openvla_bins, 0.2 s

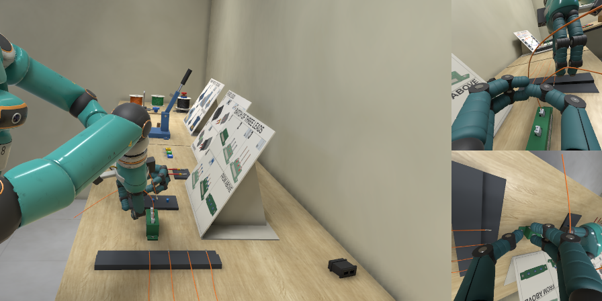R -197 123 949, -12 74 67, -44 -64 63, 10, tips 0 -14 145, 12 14 146, -12 13 146. L -162 88 1030, 55 28 -78, -80 42 -42, 0, tips 0 5 128, 12 -4 131, -12 -3 131. Base. Camera 435, 9 -97 -22

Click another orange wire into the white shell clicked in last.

138 109 129 145 140 167 22 128 128 128 128 128 128 128 128 128 124 114 125 166 144 82 0 128 128 128 128 128 128 128 128 128 128 128 128
